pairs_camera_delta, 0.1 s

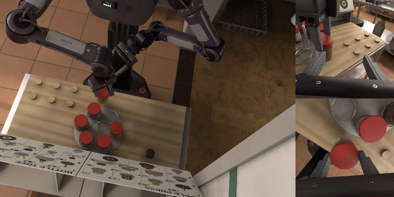R -205 -34 1344, -13 42 90, -85 42 -32, 58. L -174 -141 1375, -76 65 -4, -64 -73 25, 79. Base. Camera 2227, 13 -42 -90

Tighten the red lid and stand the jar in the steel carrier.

R: position x=+25 y=+30 z=-15 rotation rx=+0.0 ry=-1.3 rz=-3.3 grip=-13 | L: position x=+0 y=+0 z=+0 rotation rx=+0.0 ry=+0.1 rz=+0.0 | base forward=+0 left=+0 turn_left=+0.0
